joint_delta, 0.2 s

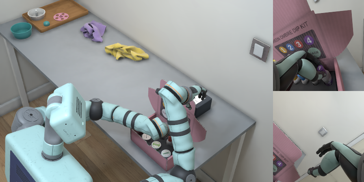R joints 86 30 -13 100 77 -141 89, 630 -130 1115, 32 0 -95, 95 -1 32, 47, tips 13 9 105, 18 69 106, 3 69 105. L joints 86 17 -60 80 59 -109 143, 630 -68 849, 24 -27 -93, -87 -49 -8, 12, tips 13 -25 104, 18 -50 105, 4 -50 106. Torso joints 150. Base. Camera -198 -749 2070, 49 57 -67, 76 -66 0

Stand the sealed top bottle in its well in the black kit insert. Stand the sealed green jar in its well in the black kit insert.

R500500500500500499500501t500500500i500501500m500500500 L496498498494499505495488t503489497i499509497m500504499 B500500500
